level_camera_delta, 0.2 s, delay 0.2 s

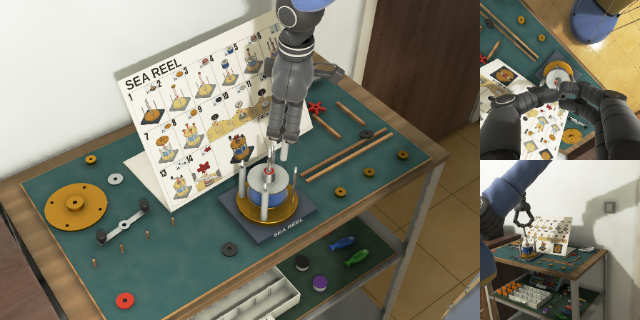R 94 790 840, -1 100 0, -24 0 -97, 0, tips 0 -12 159, 15 9 160, -15 8 160. Base. Camera 1039, 1 72 69, 100 -1 0

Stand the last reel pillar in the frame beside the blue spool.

R514518509500491499500t500502499i500497499m500498499 B500500500
